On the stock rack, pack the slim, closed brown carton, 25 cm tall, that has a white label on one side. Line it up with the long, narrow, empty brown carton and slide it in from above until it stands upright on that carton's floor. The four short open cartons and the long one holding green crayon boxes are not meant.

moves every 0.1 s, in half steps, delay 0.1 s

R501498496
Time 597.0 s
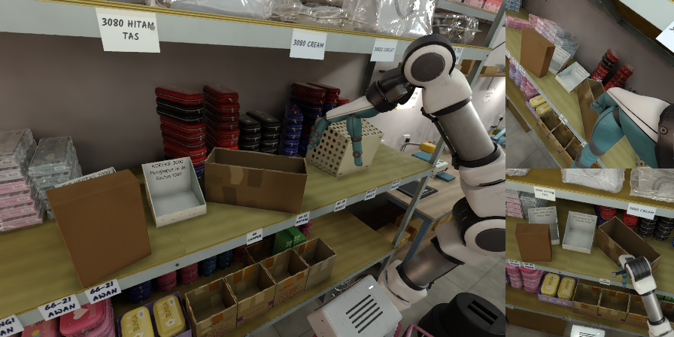C529 R551557378500600500427500569096t515488623i521606624m504606625r487607622e631579349

R491500497497500503500
R471500498493500506500
R446504502490500511500
R424506504486502516500t500501500i500499500m500499500r500499500
R409508505480502520500
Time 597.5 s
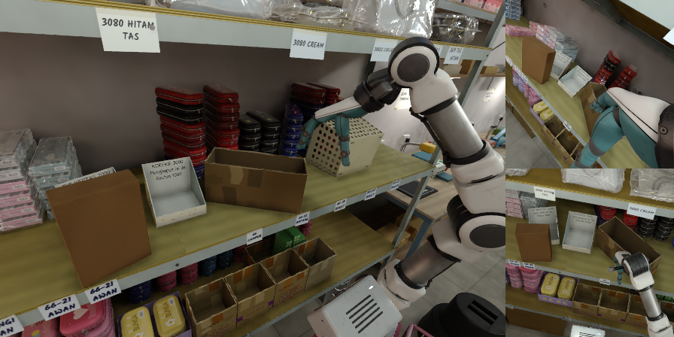C529 R542558378494600494427500569096t515488623i521606624m504606625r487607622e629579350

R397510507477502523500
R393512508478502524500m500499500
R394512506478502524500t500502501i500498501m500497500r500498500
R394510506476502525500t500500501i500500501m500499500r500499500
R395510508476502525500t500502501i500498501m500498500r500498500
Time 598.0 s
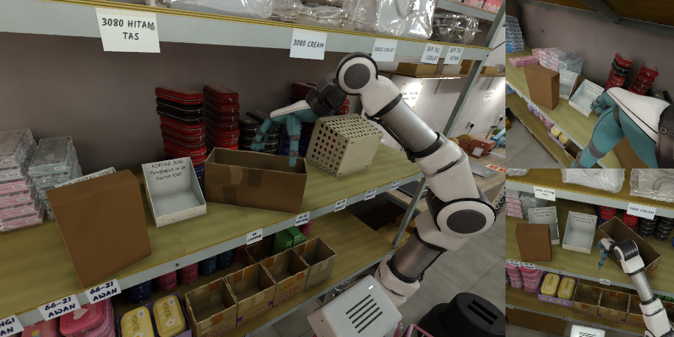C529 R513561380474593474429500570096t515490623i521604625m504604625r488605622e620576357

R392512510478502526500t500501500i500499500m500501500r500501500
R391514507478502526500m500499500r500499500
R394514506478502524500
R393514508477502523500
R390514509476502525500
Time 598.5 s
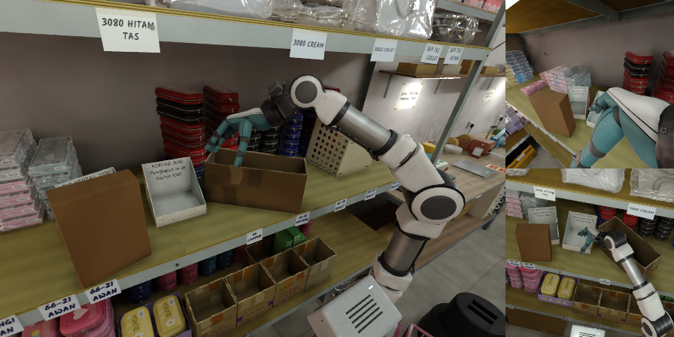C529 R483564382455578456430499571095t515491624i521599626m504603625r488603622e609574365

R392516510478502526500i500503499
R394516510478504526500
R393518512476504525500t500501501m500499500r500499500
R400518512479502522500
R414516513482502521500i500504499m500499500
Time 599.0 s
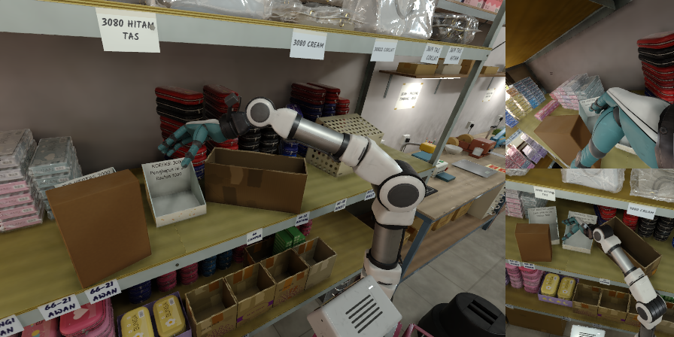C529 R453568385439555442431500573094t515491624i521599626m504603625r488603622e595575376

R436512513486502516500i500503499m500499500
R461508509490502509500
R482502504495500507500
R494500500
hold
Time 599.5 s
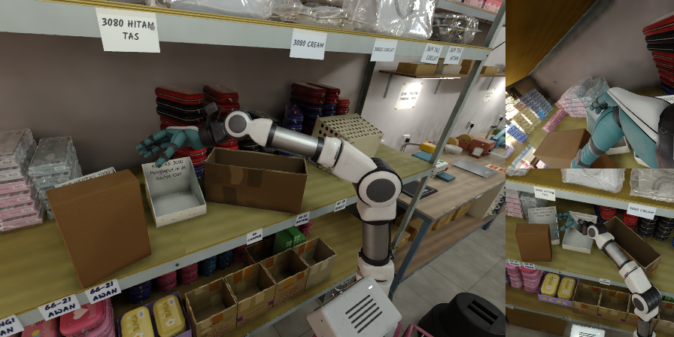C529 R440571388434542438432500573094t515492624i521601625m504602625r488602622e585577382

hold
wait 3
R502494494
hold
hold
hold
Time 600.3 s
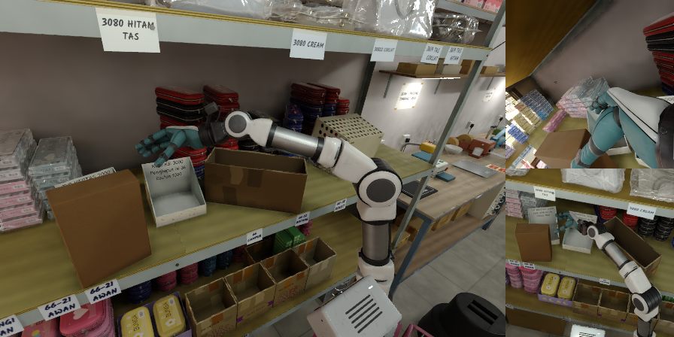C529 R440570387434542438432500573095t515492624i521601625m504602625r488602622e585577382

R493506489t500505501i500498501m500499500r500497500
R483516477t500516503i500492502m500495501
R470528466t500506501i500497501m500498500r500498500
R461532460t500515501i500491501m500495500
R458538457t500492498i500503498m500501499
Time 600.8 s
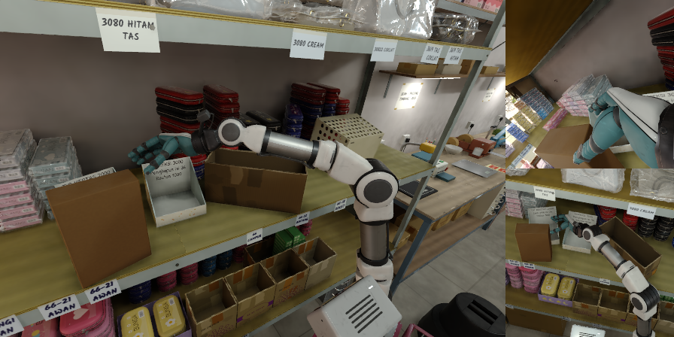C529 R435575382434542438432500573081t515502626i521597627m504598626r488600622e582578382

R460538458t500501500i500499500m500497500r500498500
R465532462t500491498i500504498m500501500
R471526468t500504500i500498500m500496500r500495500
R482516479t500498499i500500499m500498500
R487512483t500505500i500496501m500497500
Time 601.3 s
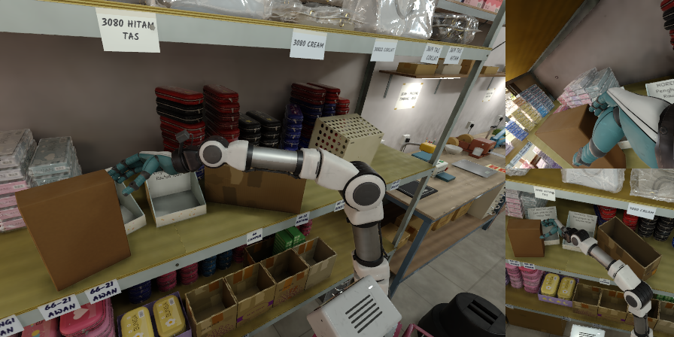C529 R426584374434542438432500573080t515501625i521598625m504596625r488596622e575580382

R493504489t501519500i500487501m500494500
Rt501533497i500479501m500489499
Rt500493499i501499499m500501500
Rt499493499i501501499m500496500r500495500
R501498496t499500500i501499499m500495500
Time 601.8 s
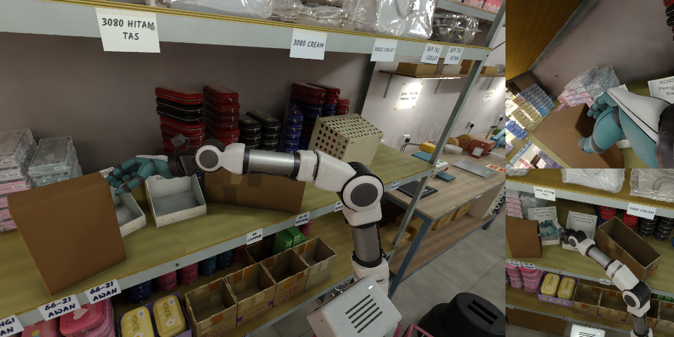C529 R424585372434542438432500573057t516516625i521586626m504589625r488595622e573580381

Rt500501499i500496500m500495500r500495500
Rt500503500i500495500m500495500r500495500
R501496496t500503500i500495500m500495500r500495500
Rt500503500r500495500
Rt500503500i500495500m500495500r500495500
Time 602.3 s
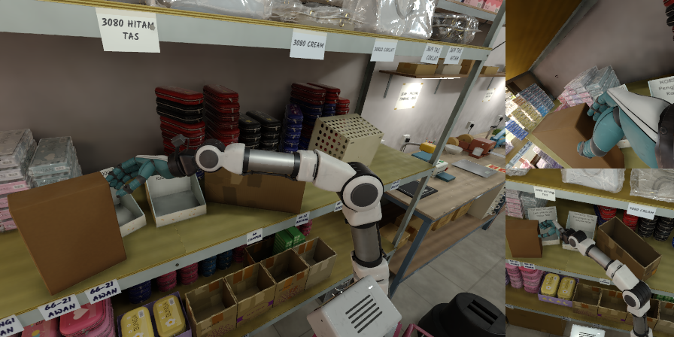C529 R424585372434542438432500573051t515517625i521584625m504581625r488586622e573580381

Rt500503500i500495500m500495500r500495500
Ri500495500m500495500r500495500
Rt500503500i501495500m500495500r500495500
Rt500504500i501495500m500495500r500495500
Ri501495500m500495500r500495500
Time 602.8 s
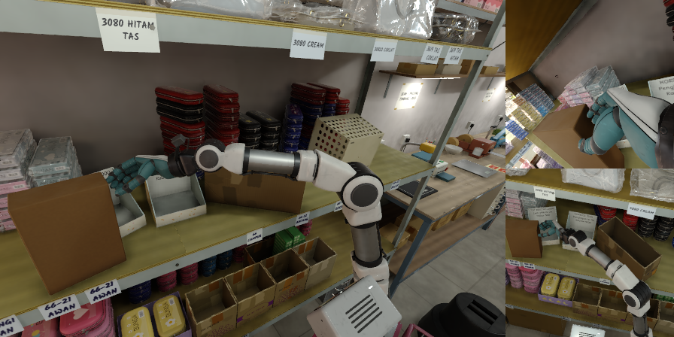C529 R424585372434542438432500573040t515521625i521579625m504573625r488578622e573580381

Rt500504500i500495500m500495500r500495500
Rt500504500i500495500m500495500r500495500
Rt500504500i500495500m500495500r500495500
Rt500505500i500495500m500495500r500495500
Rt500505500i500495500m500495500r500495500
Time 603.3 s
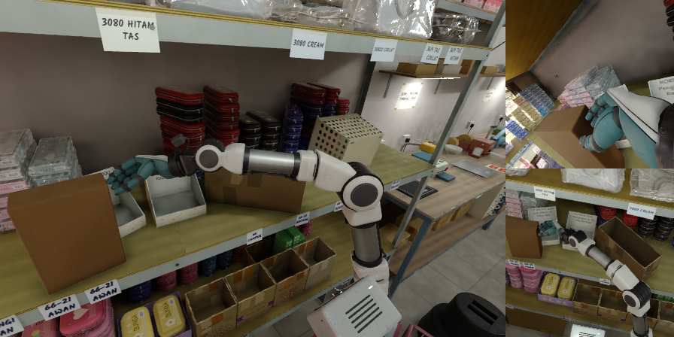C529 R424585372434542438432500573027t515526625i521572625m504566625r488571622e573580381

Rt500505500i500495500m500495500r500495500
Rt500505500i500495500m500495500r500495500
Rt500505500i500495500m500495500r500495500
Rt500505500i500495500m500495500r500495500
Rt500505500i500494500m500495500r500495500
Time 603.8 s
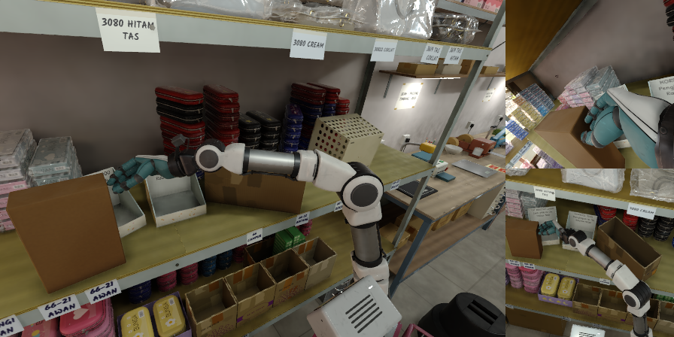C529 R424585372434542438432500573013t515534625i521565626m504558625r488563622e573580381

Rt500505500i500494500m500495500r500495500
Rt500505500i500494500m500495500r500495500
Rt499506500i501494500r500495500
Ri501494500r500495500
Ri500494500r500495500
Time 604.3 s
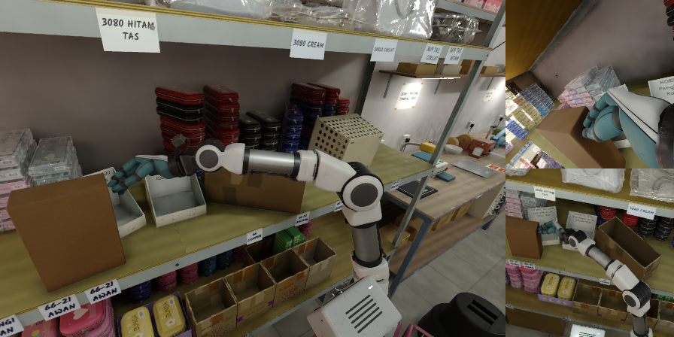C529 R424585372434542438432500573000t515542625i521556626m504551625r488555622e573580381

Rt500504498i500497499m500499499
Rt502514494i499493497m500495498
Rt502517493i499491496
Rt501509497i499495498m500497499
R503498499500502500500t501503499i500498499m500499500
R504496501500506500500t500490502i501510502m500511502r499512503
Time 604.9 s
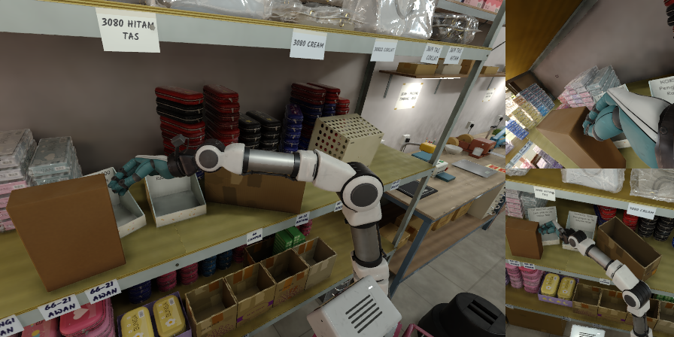C529 R424585372434542438432500573000t515545624i521553625m504550625r488551622e573580381

R507492505500512500500t500467503i501526503m499533503r499527503
R508492507500518500500t500455501i501539501m500543500r500545500
R509492510500520500500t500460499i499533499m500533499
R508492507500516500500i499522497m501519497r501521497
R507492505500512500500t500488498i499512498m500511498r500510498
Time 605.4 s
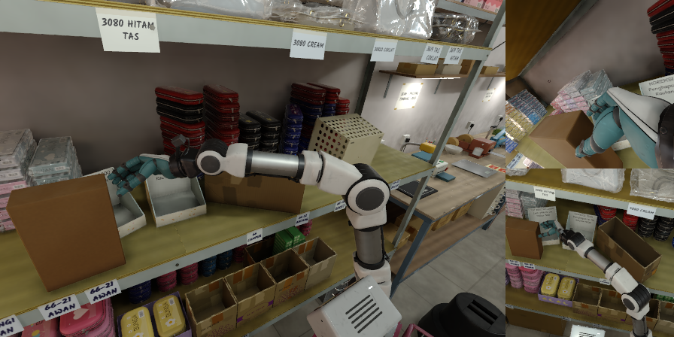C529 R425584374427542446441500581071t515504626i522590628m504590627r487592624e575579376

Ri500506499m500507499
hold
hold
hold
R489498490t500503501i500498500m500499500r500498500
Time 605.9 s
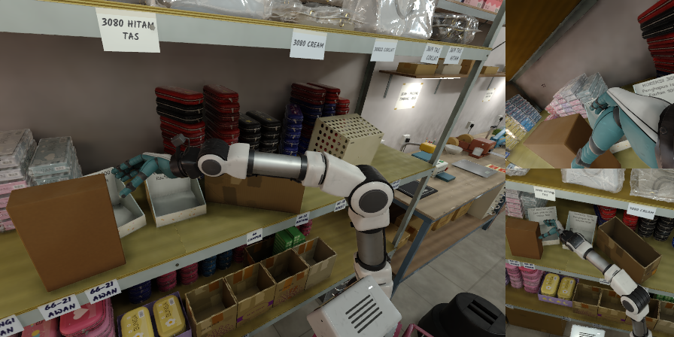C529 R426584375424542450445500584094t515492624i521601626m504601625r487602622e576579374

R473500480t501516503i500492502m500495500
R458502470t500506502i500497501m500498500
R452502463t500516502i500492502m500495501r500498500
R453502466t500495499i500502499m500499500
R462502471t500505500i500497500m500496500r500495500
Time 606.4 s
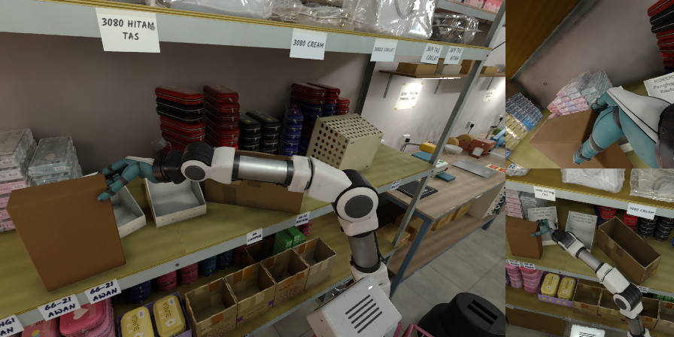C529 R416585369424542450445500584076t514504627i521594627m504597626r487599622e567582373

R472502477t501504500i500498500
R482498485t500509501i500495501m500496500r500496500
R493498491t500507500i500493501m500496500r500497500
R498500495t500507500i500493500m500496500r500497500
Rt500508500i500492501
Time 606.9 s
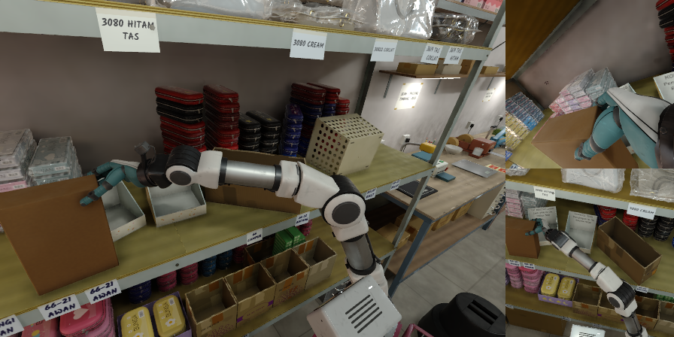C529 R411585365424542450445500584070t515508627i521593627m504592626r487593622e559586371

Rt500510499i500493500m500497500r500498500
Rt500512499i500493500m500496500r500498500
Rt500513499i500492500m500495500r500498500
Rt500515498i500490499m500493499r500497500
Rt500517498i500489500m500492499
Rt500519498i500488500m500492499r500497500
Rt500522497i499486499m500490499r500496500
